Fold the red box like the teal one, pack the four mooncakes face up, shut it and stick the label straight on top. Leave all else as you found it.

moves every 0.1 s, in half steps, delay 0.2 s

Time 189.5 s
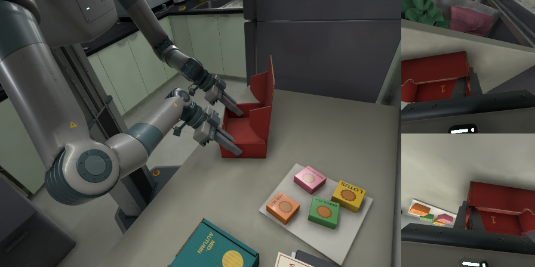C540 R510637383563577489516500599008e436567314 L519639438562578490516499599009e439588521

hold
hold
L499498502500500500500
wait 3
L500498500500500500517
hold
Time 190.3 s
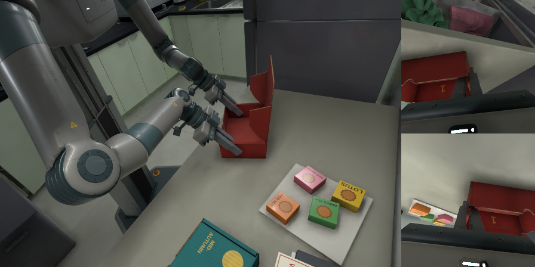C540 R510637383563577489517500599008e436567314 L518639439562578490516500599009e439588521

hold
hold
L498488499500500504500
L498458499502500519500
L496428498505500531500
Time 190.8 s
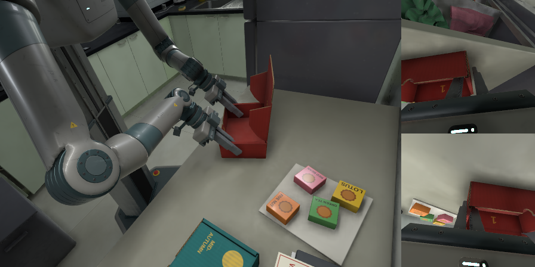C540 R510637383563577490516500599008e436567314 L519639438562578490516500599026e439588521

L496404498507502541500
L491408487507506543500e588476457
L488430459501514540500
L485458429495522535500
L482478410492526532500
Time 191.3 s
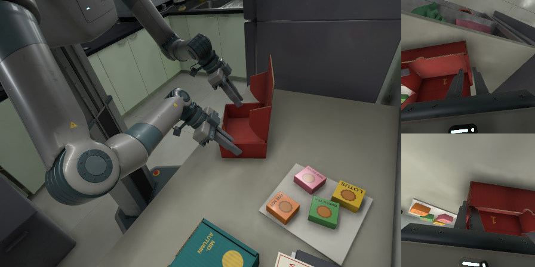C540 R510637383563577489516500599008e436567314 L518626438546588492517500599026e449586517

L482486401488528530500
L485488400488530530500
L487490401488530530496
L487492401489530528500
L487496401489528528496
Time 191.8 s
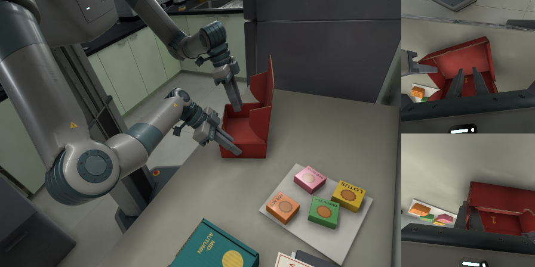C540 R510637383563577490516500599008e436567314 L515620419520596481535512593025e461583504

L487500399488528525500
L489504400489524524496
L489504400
L490510403497508507496
L493520406
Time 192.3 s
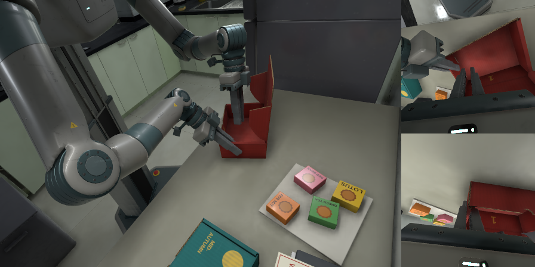C540 R510637383563577490516500599008e436567314 L513620401499596473548524585014e469578488

L494530422498500499497
L497532450
L499526478498500499497
hold
hold
